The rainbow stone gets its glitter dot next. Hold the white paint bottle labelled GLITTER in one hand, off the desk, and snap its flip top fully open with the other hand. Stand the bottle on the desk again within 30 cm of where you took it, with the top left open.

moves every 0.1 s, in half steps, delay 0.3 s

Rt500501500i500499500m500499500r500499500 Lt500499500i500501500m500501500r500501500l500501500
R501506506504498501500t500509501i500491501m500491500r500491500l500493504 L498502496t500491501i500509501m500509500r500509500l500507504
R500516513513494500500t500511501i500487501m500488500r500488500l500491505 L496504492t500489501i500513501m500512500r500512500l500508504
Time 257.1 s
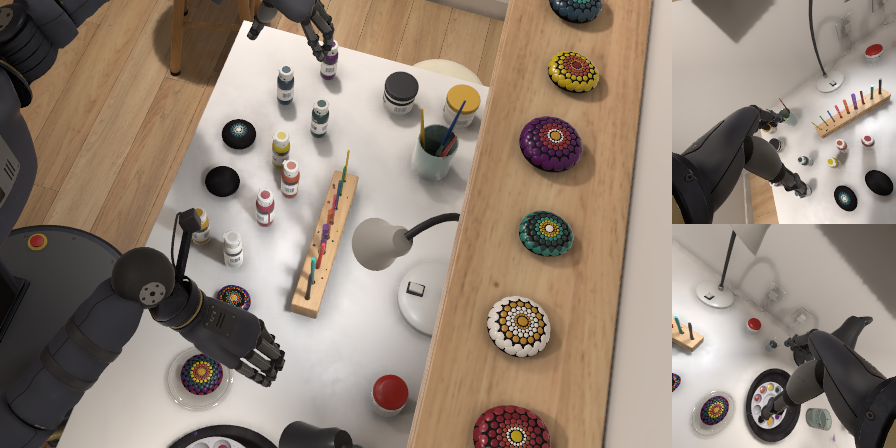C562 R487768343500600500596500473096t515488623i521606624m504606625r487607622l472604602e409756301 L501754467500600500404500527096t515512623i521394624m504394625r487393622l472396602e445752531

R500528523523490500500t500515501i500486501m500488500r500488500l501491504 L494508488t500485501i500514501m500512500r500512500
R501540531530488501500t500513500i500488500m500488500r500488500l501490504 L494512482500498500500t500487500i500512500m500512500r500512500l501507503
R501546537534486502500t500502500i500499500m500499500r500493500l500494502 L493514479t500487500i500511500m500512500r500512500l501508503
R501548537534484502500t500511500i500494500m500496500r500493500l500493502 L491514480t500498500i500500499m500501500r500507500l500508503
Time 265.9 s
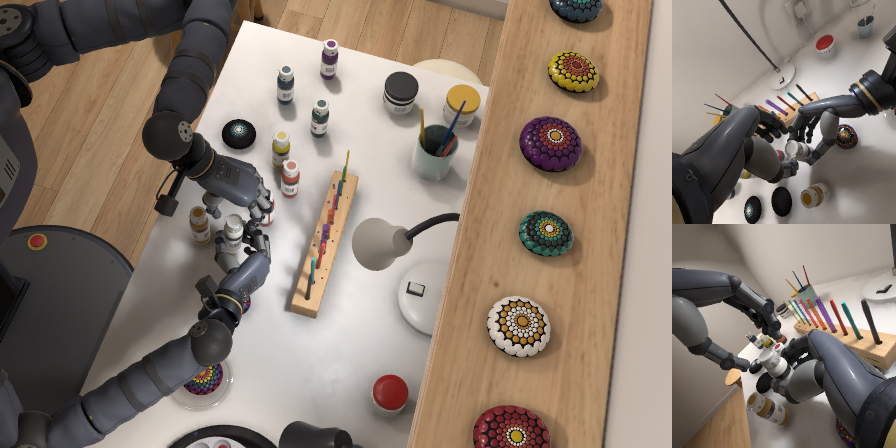C562 R481815411465529589593500537025t516526624i521567625m504566626r488564622l472563609e408819320 L482802411495600502401494513045t515482624i521422625m504422625r488422622l472419610e468759494

L500504500t499511502
Lt500506501i500498500
hold
Lt500494500i500504500m500504500r500504500l500502500
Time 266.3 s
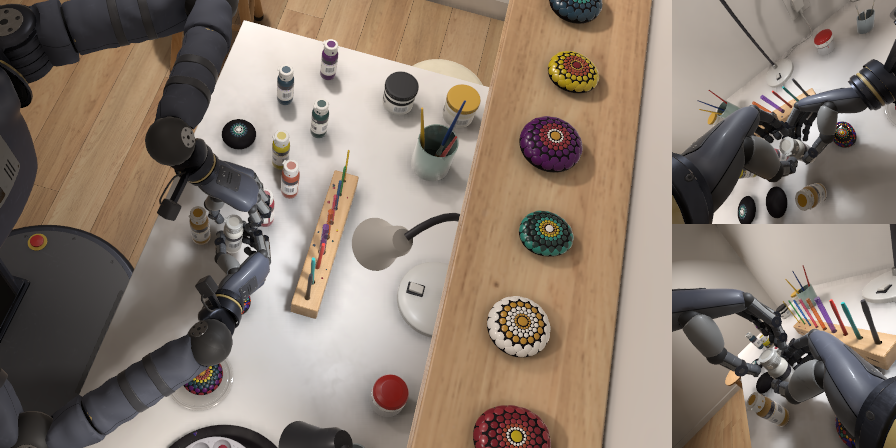C562 R481815411465529589593500537025t515526624i521567625m503566626r488565622l472563609e408819320 L481805411494600502401494513044t515482624i521424625m504423625r488422622l472421610e468761495

Lt500487500i500512500m500512500r500512500l500510500
Lt500487500r500512500l500510500
Lt500488500i500512500m500512500r500512500l500510500
Lt500497499i500501500m500499500r500504500
Lt501484495i500507498m500501499
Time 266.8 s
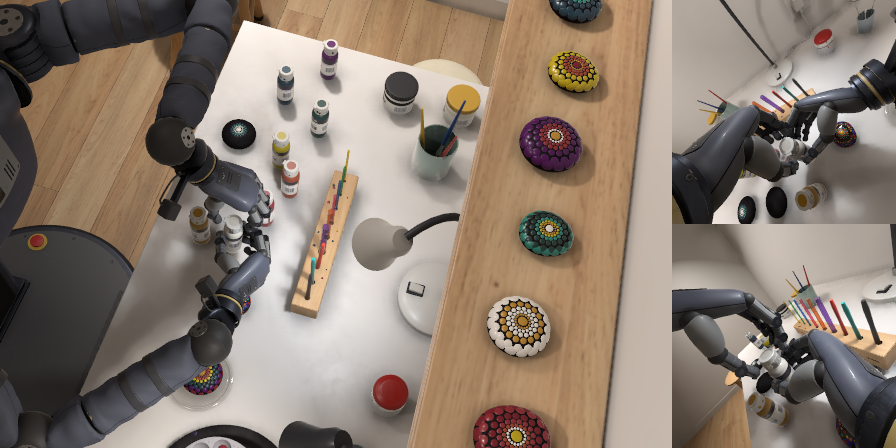C562 R481815411465529589593500537025t515526624i521567625m503566626r488565622l472563609e408819320 L481805412494600502401494513031t515476625i521430625m504430625r488430622l472427610e468761495

Lt503472488i499514494m500503497
Lt504467485i499519493m500507497
L500498500t504471487i499521493
Lt504471488i499525492m500508498r500503500l500503499
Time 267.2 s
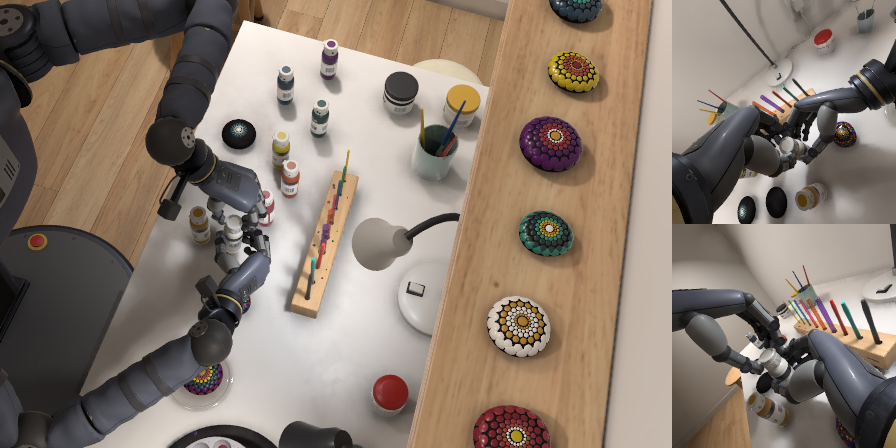C562 R481814411465529589593500537025t515526624i521567625m503566626r488564622l472563609e408819320 L481805412494600502401494513022t515470624i521432626m504435625r488436622l472434610e468761495

hold
Li498525491
hold
L500498500500500503500e498490499
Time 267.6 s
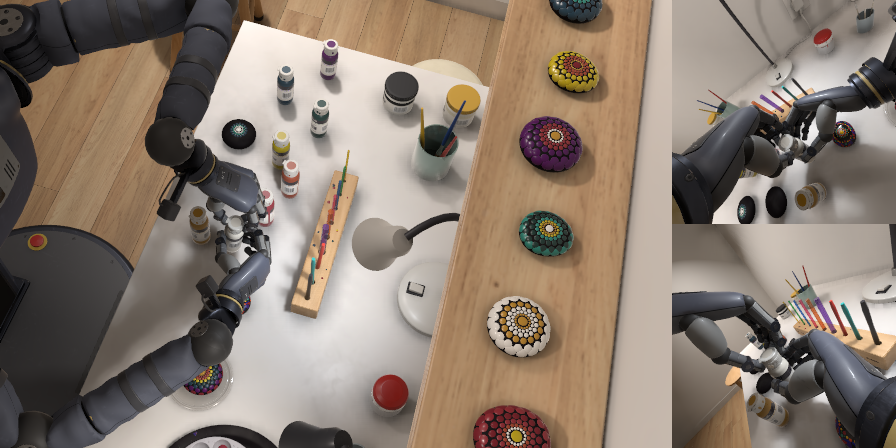C562 R481814411465529589593500537025t515526624i521567625m503566625r488564622l472563609e408819320 L481805412494600502401494513018t515467623i522432626m504438624r488438622l472435609e468761495

Rt500534487m502485494 L503496500501500508500
L503492500502500514500
L503492500502500520500t505470487m501504498
L503492500504500521500
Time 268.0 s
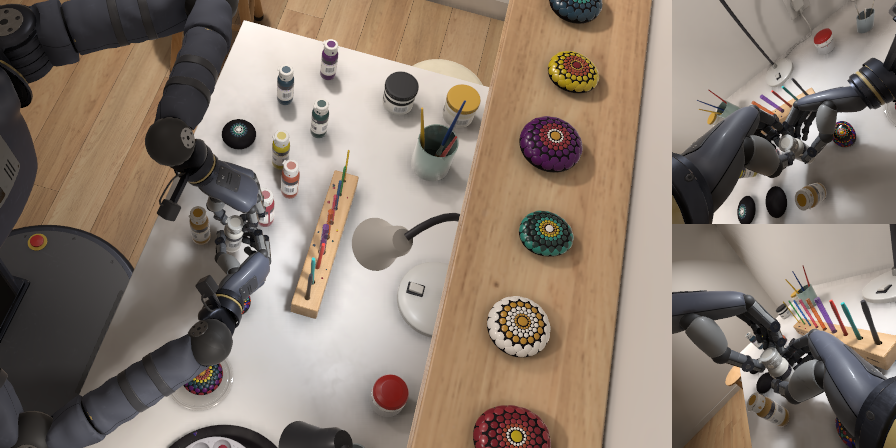C562 R481814411465529589593500537025t515526624i521567625m503566625r488564621l472563609e408819320 L481805412493600502401493513018t515468623i522432626m503439624r488439622l472437609e468760495

L501490498503500522500
L501490498502498520500
L500492500500500513500
L500494500501500506500
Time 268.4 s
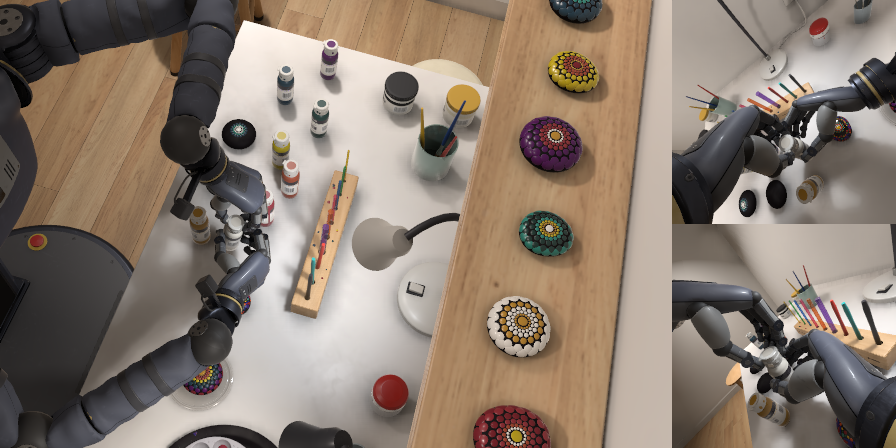C562 R481814411464529589593500537025t517526624i522567625m505566625r488562621l472563609e408819320 L481804412480598504403479512018t515468623i522432626m504438624r488439622l472437609e468760493

Rt499536486i499483495r500498500 L500496500t504475489i498527490m501508497r500503500l500503500
Lt504476490i498526491
Lt503482493i499519494m500506498r500501500l500502500
L503494500500500497500t501493497i500506498m500501499r500499500l500499500
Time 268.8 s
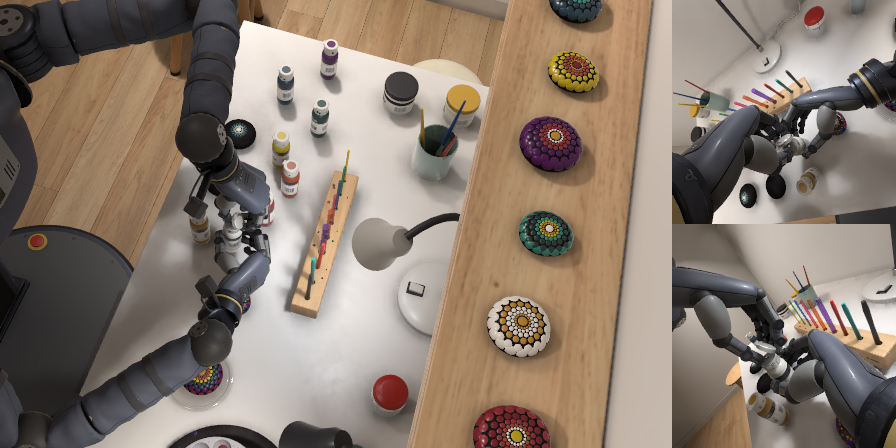C562 R481814411465529589593500537026t515525624i522566625m505566625r488563621l472563609e408819320 L481803412472596505405471512012t515463622i522433625m504439624r488439622l472437609e469760493

L507492501499500494500t500500499i500498500m500498500r500497500l500497500
L511490499497500490500t500501499i500496499m500495500r500496500l500495500
R500502500 L511488499497500485500t500502500i500496500m500494501r500495500l500495500
Rt502535486i498483494m500485493r500496499 L507488501497500478500t500503500m500497500
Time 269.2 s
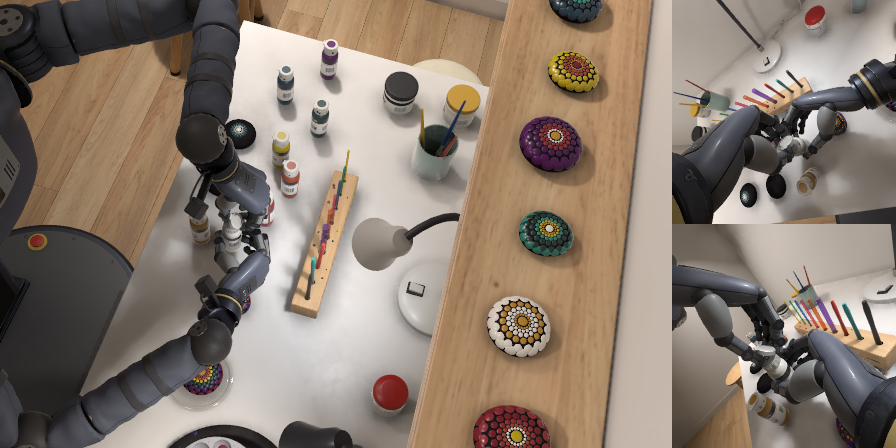C562 R481814411465529589593499537026t514525624i522566625m505566626r488564622l472563609e408819320 L482803412473596505405473512012t515464623i522434626m504441623r488441622l472439609e469760493

L507488501497500472500i500500501
L511492499497500478500i500503500m500501500
L517498498499500489500i500503500
L522502497
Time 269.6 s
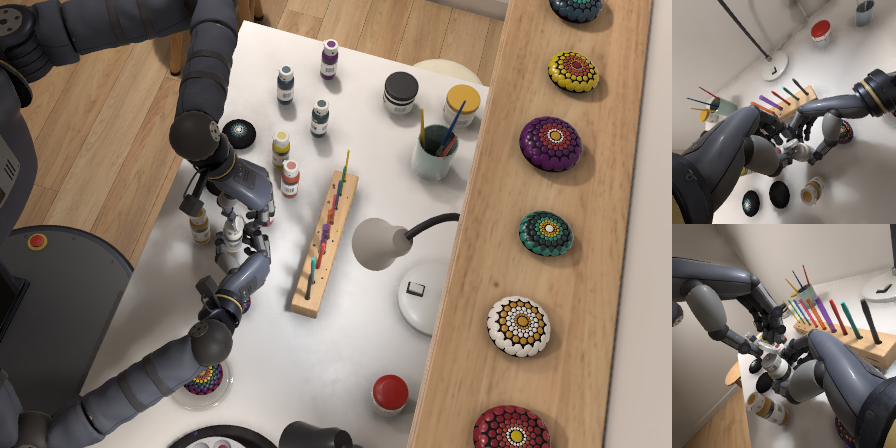C562 R481815411465529589593500537026t513525624i521566625m505566626r487564622l472563609e408819320 L484800411486599503402486512019t515466622i522430626m504435623r488436622l472433609e468758494

L524506496
L522506497
Rt504535486 L521508499
L521510499
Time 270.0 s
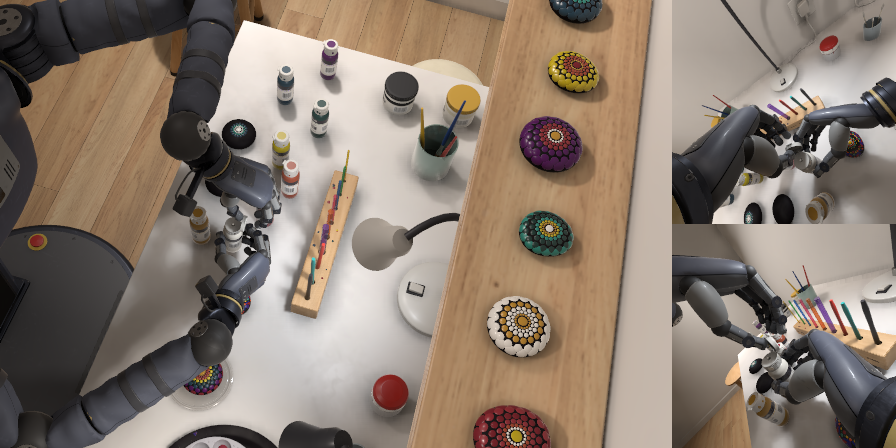C562 R481815411465529589593500537026t514525624i520566625m505566626r487564622l472563609e408819320 L489800411494600502401493512017t515467622i522433626m504436624r488435622l472433609e468759494

L520512498
L514510498
L508510499
hold
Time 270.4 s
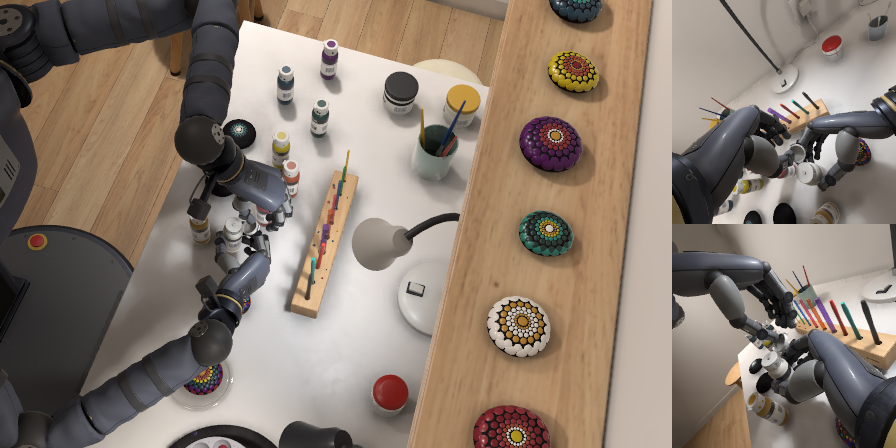C562 R481814411465529589593500537026t515525624i520566625m505566626r487563621l472563609e408819320 L493802410493600502401493512017t515467622i522433626m504436624r488435622l472433609e468760493

Rt501534486i501481493 L500502500
L498488499t499499500e498486499
L498472499
L497456500t499502500r500498500l500498500
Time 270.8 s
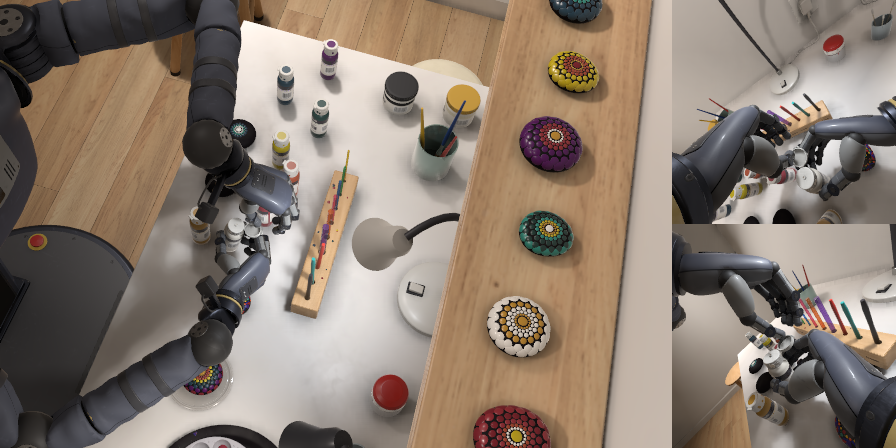C562 R481815411465529589593500537025t516526624i520567625m505566626r487562621l472563609e408819320 L495803410494600502401493512018t516467622i522433626m504436624r488435622l472433609e469761493

L494452501t500505501m500498501r500497500
L497468500t500506502i499500500l500498500
L498488499m500497502
Lt500503501m500498501
